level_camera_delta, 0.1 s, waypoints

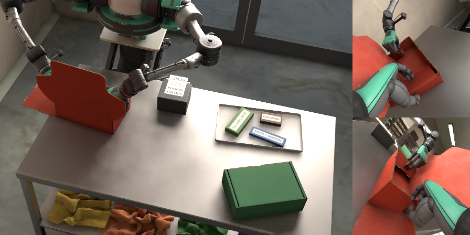R -358 1435 1404, 17 90 -40, 78 -37 -50, 0, tips 17 37 106, 19 51 109, 7 46 62, -10 43 56, -22 42 51. L -157 1411 1350, 3 100 -2, 93 -4 -36, 49, tips 15 -14 124, 24 -77 125, 6 -79 125, -10 -40 66, -21 -39 60. Base. Camera 1474, 4 73 68, 100 -5 0

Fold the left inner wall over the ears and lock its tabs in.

R500502499502499499501t507515493i505482482m500499501r500499500l500500500 L502512498490500474490t500492500i500502500m500502500r500500498l500500498 B500500500
